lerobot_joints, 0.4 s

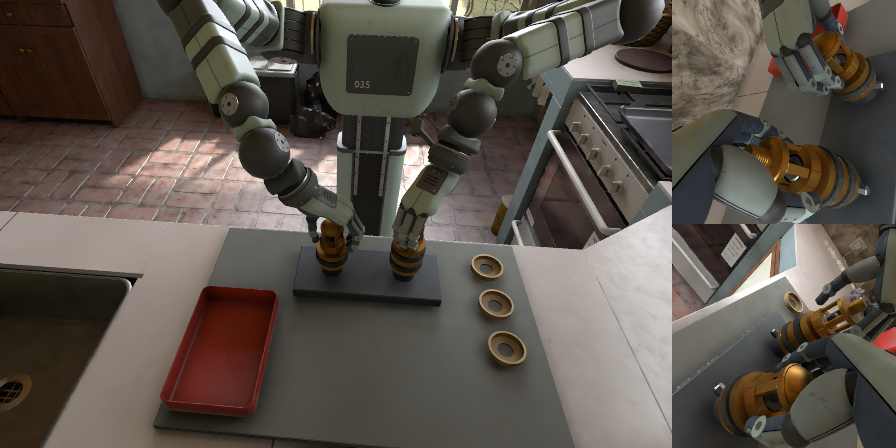R joints 126 23 37 92 8 -42 -92, 502 -68 111, -1 -1 -100, -5 100 -1, 45, tips 13 10 105, 17 68 106, 4 68 105, -10 68 103. L joints 124 32 64 113 46 4 -43, 499 63 138, 0 0 -100, -81 58 0, 45, tips 12 -11 104, 18 -69 106, 3 -69 106, -11 -68 102. Torso joints 781. Base. Camera 994 -29 610, -73 -5 -69, -8 100 1
{"right_j1.pos": 125.9, "right_j2.pos": 23.3, "right_j3.pos": 37.3, "right_j4.pos": 92.3, "right_j5.pos": 7.8, "right_j6.pos": -41.6, "right_j7.pos": -91.6, "right_grip.pos": 55, "right_thumb_x.pos": 12.9, "right_thumb_y.pos": 10.4, "right_thumb_z.pos": 104.6, "right_index_x.pos": 17.5, "right_index_y.pos": 67.7, "right_index_z.pos": 105.6, "right_middle_x.pos": 3.5, "right_middle_y.pos": 67.6, "right_middle_z.pos": 105.5, "right_ring_x.pos": -10.4, "right_ring_y.pos": 68.3, "right_ring_z.pos": 102.6, "left_j1.pos": 123.9, "left_j2.pos": 32.4, "left_j3.pos": 63.6, "left_j4.pos": 113.2, "left_j5.pos": 46.0, "left_j6.pos": 3.5, "left_j7.pos": -43.2, "left_grip.pos": 56, "left_thumb_x.pos": 12.4, "left_thumb_y.pos": -11.2, "left_thumb_z.pos": 104.4, "left_index_x.pos": 18.0, "left_index_y.pos": -68.7, "left_index_z.pos": 105.6, "left_middle_x.pos": 2.7, "left_middle_y.pos": -68.6, "left_middle_z.pos": 105.8, "left_ring_x.pos": -10.5, "left_ring_y.pos": -67.8, "left_ring_z.pos": 102.5, "t1.pos": 781.0, "forward.pos": 0.0, "left.pos": 0.0, "turn_left.pos": 0.0}

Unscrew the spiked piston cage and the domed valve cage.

{"right_j1.pos": 132.6, "right_j2.pos": 25.9, "right_j3.pos": 41.5, "right_j4.pos": 113.2, "right_j5.pos": 23.3, "right_j6.pos": 0.4, "right_j7.pos": -45.4, "right_grip.pos": 54, "right_thumb_x.pos": 12.9, "right_thumb_y.pos": 11.5, "right_thumb_z.pos": 104.6, "right_index_x.pos": 18.0, "right_index_y.pos": 67.8, "right_index_z.pos": 105.6, "right_middle_x.pos": 3.6, "right_middle_y.pos": 67.5, "right_middle_z.pos": 105.5, "right_ring_x.pos": -10.4, "right_ring_y.pos": 68.1, "right_ring_z.pos": 102.6, "left_j1.pos": 120.8, "left_j2.pos": 31.0, "left_j3.pos": 57.0, "left_j4.pos": 93.6, "left_j5.pos": 30.9, "left_j6.pos": -37.1, "left_j7.pos": -97.1, "left_grip.pos": 55, "left_thumb_x.pos": 12.5, "left_thumb_y.pos": -11.0, "left_thumb_z.pos": 104.4, "left_index_x.pos": 18.1, "left_index_y.pos": -67.5, "left_index_z.pos": 105.6, "left_middle_x.pos": 3.6, "left_middle_y.pos": -67.8, "left_middle_z.pos": 104.8, "left_ring_x.pos": -10.5, "left_ring_y.pos": -68.0, "left_ring_z.pos": 102.5, "t1.pos": 781.0, "forward.pos": 0.0, "left.pos": 0.1, "turn_left.pos": 0.0}
